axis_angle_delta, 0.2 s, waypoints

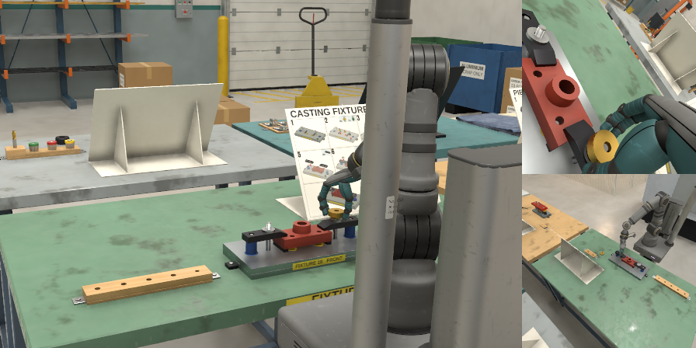R 411 -85 89, -1 -1 -100, 93 36 -1, 37, tips 13 14 104, 20 64 105, 5 64 105. Base. Camera -764 694 578, 86 -43 -28, -44 -90 2

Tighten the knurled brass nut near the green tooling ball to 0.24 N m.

position: 0.1 -0.1 0.1; rotation: 0.01 -0.01 1.00 37.5; gripper: 3.7; thumb: 0.0 -0.1 0.0; index: 0.0 0.0 0.0; middle: 0.0 0.0 0.0
base: 0.0 0.0 0.0
